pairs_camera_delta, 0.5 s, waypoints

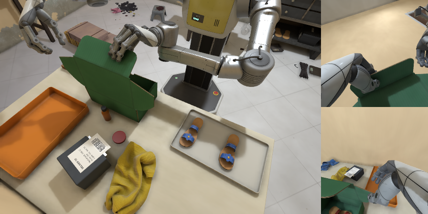R -360 -210 579, 47 72 51, -51 69 -51, 38, tips 14 24 134, 25 78 135, 6 78 135, -11 78 131. L -143 -164 533, -69 72 -5, 17 23 96, 0, tips 17 -42 133, 24 -56 135, 7 -55 136, -11 -55 132. Base. Camera 619, 2 -58 -81

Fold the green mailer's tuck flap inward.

R: position x=+0 y=+1 z=+0 grip=+1 thumb thumb_x=+0 thumb_y=+0 thumb_z=+0 index index_x=+0 index_y=+0 index_z=+0 middle middle_x=+0 middle_y=+0 middle_z=+0 ring ring_x=+0 ring_y=+0 ring_z=+0 | L: position x=+1 y=+22 z=+37 rotation rx=-17.4 ry=-7.7 rz=+4.9 thumb thumb_x=+1 thumb_y=-16 thumb_z=-6 index index_x=-2 index_y=+11 index_z=-4 middle middle_x=-1 middle_y=+9 middle_z=-4 ring ring_x=+0 ring_y=+5 ring_z=-3 | base forward=+0 left=+0 turn_left=+0.0
